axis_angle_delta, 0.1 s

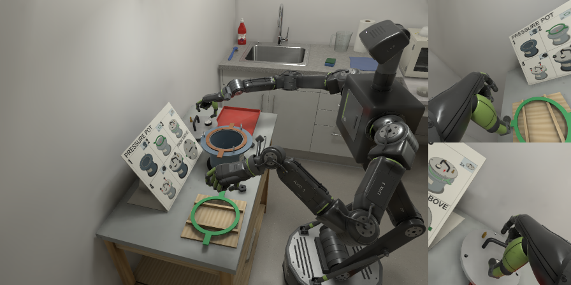R 700 -340 134, 35 7 -93, 92 -21 33, 38, tips 15 9 118, 15 81 115, 6 43 74, -10 40 66, -22 39 60. L 595 286 218, 33 -9 -94, -94 -9 -32, 38, tips 15 -9 119, 15 -80 114, 6 -43 75, -10 -40 66, -21 -39 60. Base. Camera 542 983 910, 7 -81 -59, -100 -5 -5

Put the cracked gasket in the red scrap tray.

right position: -2.7 2.9 1.2; rotation: 0.82 0.54 0.17 6.2; gripper: 2.9; thumb: 0.1 0.7 -1.1; index: 0.1 -0.5 -0.7; middle: 0.0 0.0 0.0; ring: 0.0 0.0 -0.1; little: 0.0 0.0 -0.1
left position: 0.2 -5.3 -0.2; rotation: -0.59 0.54 -0.60 6.8; gripper: 3.1; thumb: 0.1 -0.7 -1.2; index: 0.1 0.2 -0.5; middle: 0.0 0.0 0.0; ring: 0.0 0.0 0.0; little: 0.0 0.0 0.0
base: 0.0 0.0 0.0
